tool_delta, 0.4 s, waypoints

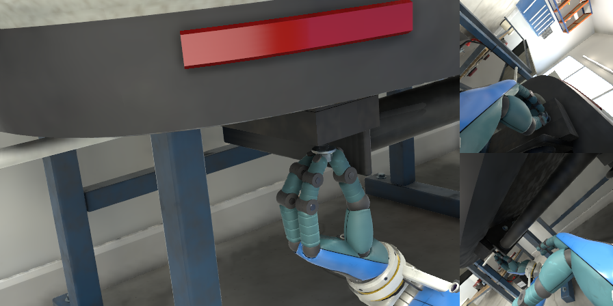R 294 265 643, -86 -1 -50, -50 0 86, 96, tips 15 -12 123, 21 106 124, 4 106 125. L 72 189 609, 0 -100 -1, 91 -1 42, 6, tips 16 -36 123, 23 -58 124, 6 -55 123. Base. Camera 363, -3 27 96, 99 11 0

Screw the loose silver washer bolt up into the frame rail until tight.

R500500500500500500500i500500501 L500498500499500481505t500504500i500497500m500497500 B500500500
